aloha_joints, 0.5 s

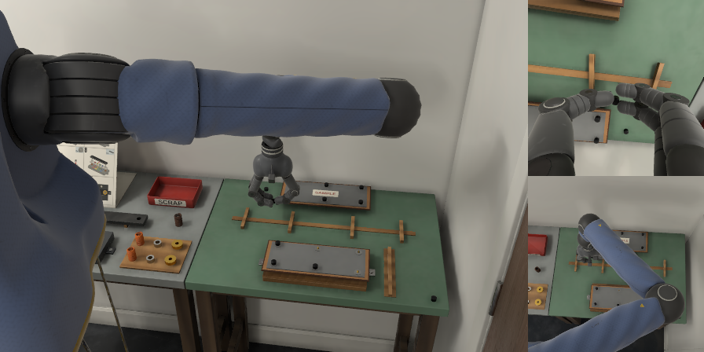R joints 58 68 -81 104 -71 -17 37, 614 -504 886, 1 0 -100, 7 100 0, 3, tips 0 -15 159, 15 9 159, -15 13 160. Torso joints 902. Base. Camera -705 -554 1909, 82 5 -57, 4 -100 -3
[1.006, 1.184, -1.411, 1.819, -1.247, -0.301, 0.639, 0.02, 0.000, -0.015, 0.159, 0.015, 0.009, 0.159, -0.015, 0.013, 0.160, 0.902, 0.000, 0.000, 0.000]

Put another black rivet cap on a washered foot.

[0.908, 1.378, -1.405, 1.924, -1.135, -0.279, 0.667, 0.00, 0.000, -0.012, 0.158, 0.015, 0.009, 0.159, -0.015, 0.009, 0.159, 0.902, 0.000, 0.000, 0.000]
